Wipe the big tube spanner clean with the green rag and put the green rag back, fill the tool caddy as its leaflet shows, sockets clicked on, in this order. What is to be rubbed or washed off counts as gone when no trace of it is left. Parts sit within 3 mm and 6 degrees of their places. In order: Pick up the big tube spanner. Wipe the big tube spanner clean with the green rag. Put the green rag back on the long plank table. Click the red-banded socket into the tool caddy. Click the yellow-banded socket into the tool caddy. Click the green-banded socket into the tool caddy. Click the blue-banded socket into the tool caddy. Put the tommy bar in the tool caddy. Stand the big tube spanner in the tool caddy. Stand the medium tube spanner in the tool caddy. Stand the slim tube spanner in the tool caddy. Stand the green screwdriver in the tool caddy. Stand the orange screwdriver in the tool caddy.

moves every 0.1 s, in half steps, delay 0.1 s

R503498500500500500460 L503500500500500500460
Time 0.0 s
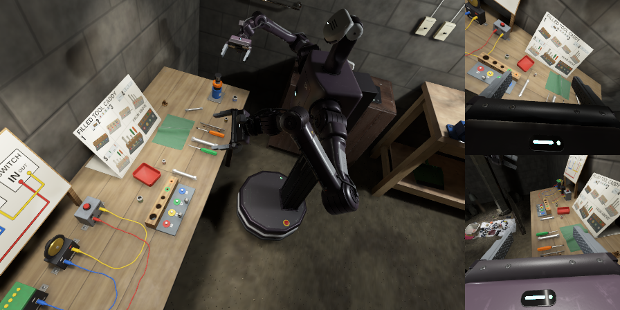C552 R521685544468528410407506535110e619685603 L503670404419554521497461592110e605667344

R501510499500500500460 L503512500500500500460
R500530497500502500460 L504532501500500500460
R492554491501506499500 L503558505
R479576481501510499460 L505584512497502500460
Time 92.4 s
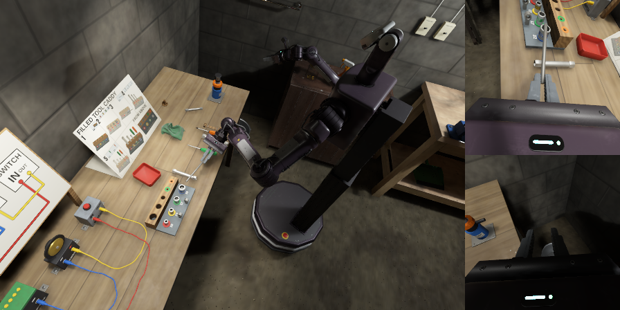C552 R577720611435556551562501579030e689720555 L494758429451561438414477545007e557704386

L489530458503476503500
L496524475501486501500
L501512487501494501500
L501502496501498501500
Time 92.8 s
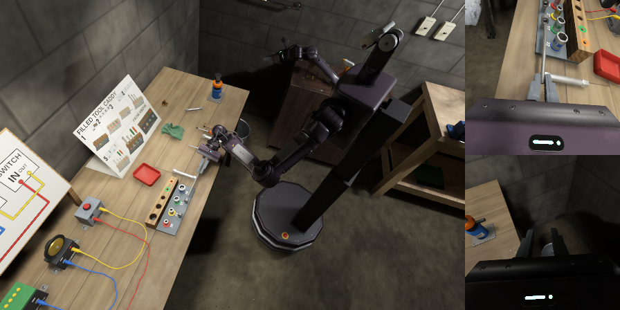C552 R577720611435556551562501579030e689720555 L491764420463562431407475527007e559708388

hold
hold
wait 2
L501496501
hold
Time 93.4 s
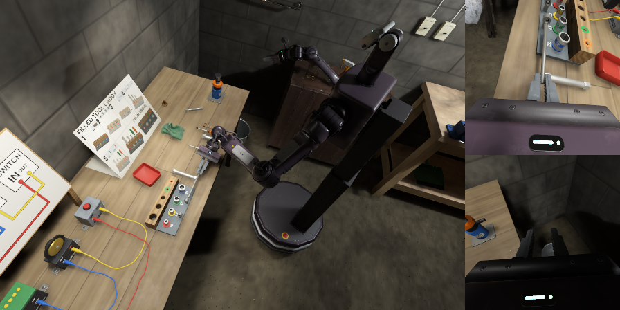C552 R577720611435556551562501579030e689720555 L491765419463562431407474526007e560708388

hold
hold
L498498493
L496498486497498500500
L498498485
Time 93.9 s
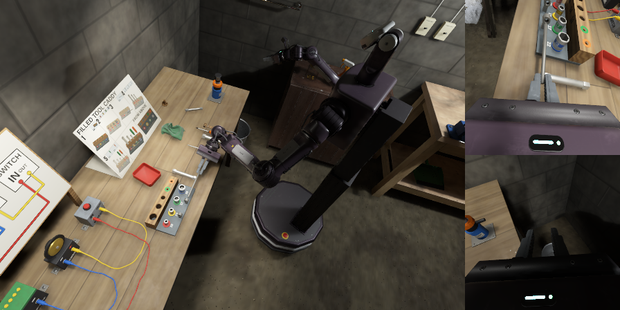C552 R577720611435556551562501579030e689720555 L490765419463562431407474526007e560708388

L498498485
L496498478
L494498471
L490498460
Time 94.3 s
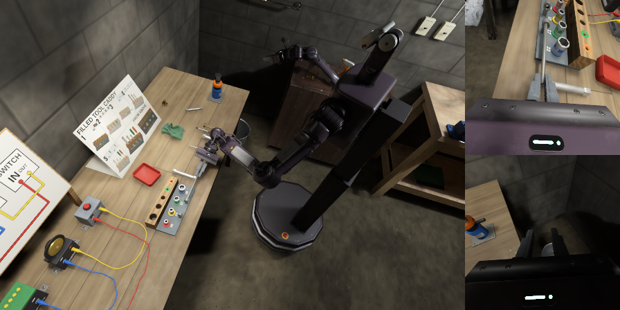C552 R577720611435556551562501579030e689720555 L489765415464562430407474526007e561708387

L490498451
L490498448
L488498450
L490498460
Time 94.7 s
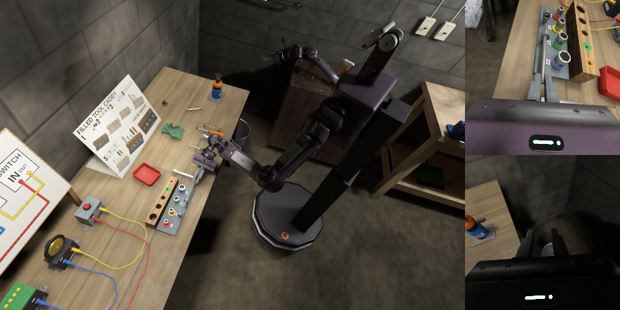C552 R577720611435556551562501579030e689720555 L486765405464562430407474526007e564709382

L492498469
L494498471
L492496466
L492496461
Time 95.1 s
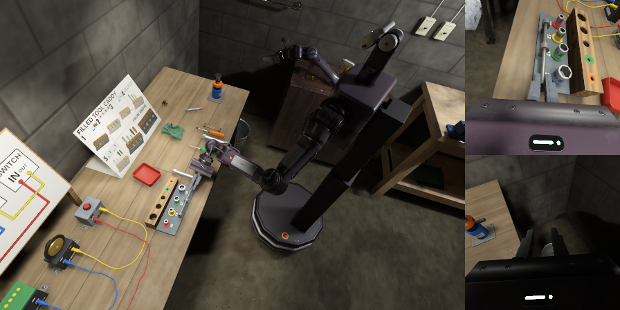C552 R577720611435556551562501579030e689720555 L484765397464562430407474526007e568710380

L492496458
L495498469
L499498483
hold
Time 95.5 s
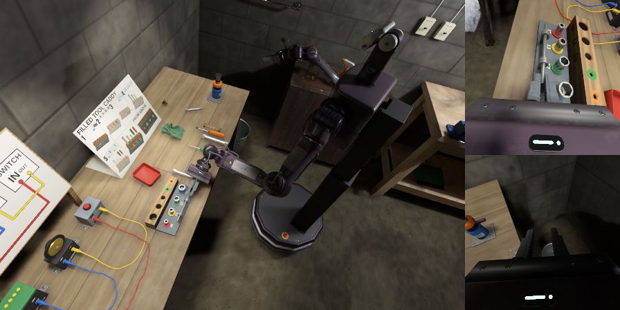C552 R577720611435556551562501579030e689720555 L482765389464562431407474526007e571711379

hold
hold
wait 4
L504498498500500500513
hold
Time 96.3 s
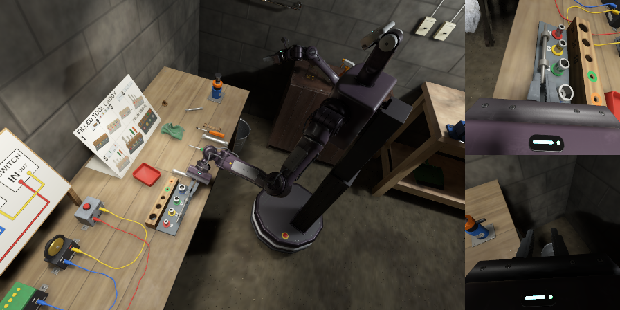C552 R577720611435556551562501579030e689720555 L482765389464562430407474526007e571711378

hold
hold
L503496500
hold
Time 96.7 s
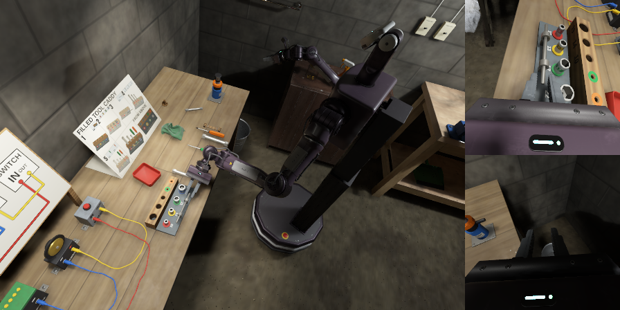C552 R577720611435556551562501579030e689720555 L482765388464562430407475526020e572711378

hold
hold
L509484511
L513470522500500500518e480484498
